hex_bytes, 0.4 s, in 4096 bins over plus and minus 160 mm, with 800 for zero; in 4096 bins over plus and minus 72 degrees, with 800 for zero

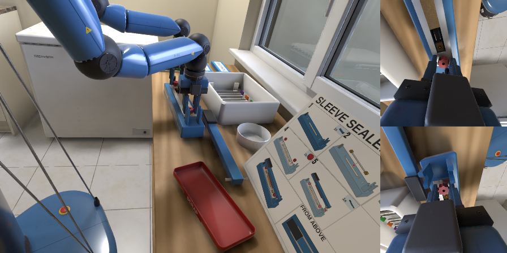R 44 391 715, 1 100 0, -98 1 -22, 27. L -17 390 952, 0 100 -1, -99 0 17, 33. Base. Camera 1255, 6 54 84, 99 -11 0

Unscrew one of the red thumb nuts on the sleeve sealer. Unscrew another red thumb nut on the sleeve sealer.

7FF7FD7F97FF8007A4FFF8008008008008007A4FFF800800800
